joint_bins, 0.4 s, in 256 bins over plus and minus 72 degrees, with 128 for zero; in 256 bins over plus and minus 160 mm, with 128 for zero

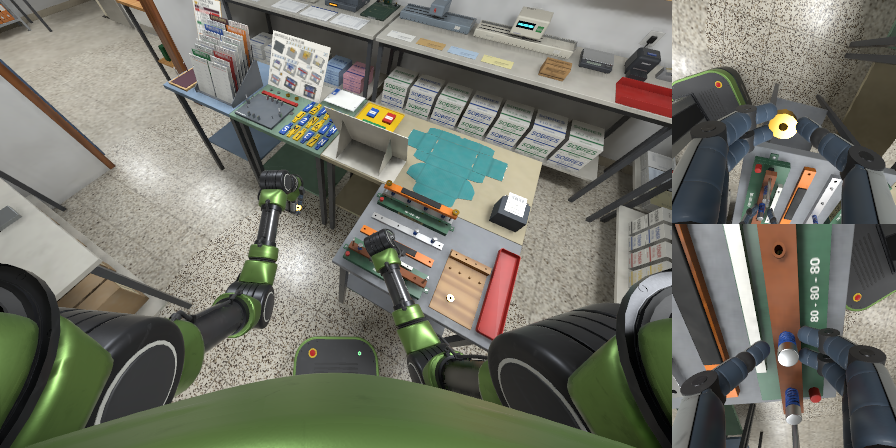R joints -16 -6 96 -31 -64 -127, 472 -164 78, -1 0 -100, -86 51 1, 26, tips 0 -22 145, 12 21 147, -12 21 147. L joints -5 16 88 12 -65 162, 627 154 183, 0 0 -100, 93 -36 0, 18, tips 0 20 145, 12 -15 147, -12 -17 146. Torso joints 832. Base. Camera 101 0 961, 50 0 -87, 1 -100 0

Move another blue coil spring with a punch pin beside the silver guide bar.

128 128 128 128 128 128 51 128 130 128 128 126 128 128 126 128 128 128 128 128 128 128 6 128 128 128 128 128 128 128 128 128 128 128 128 128
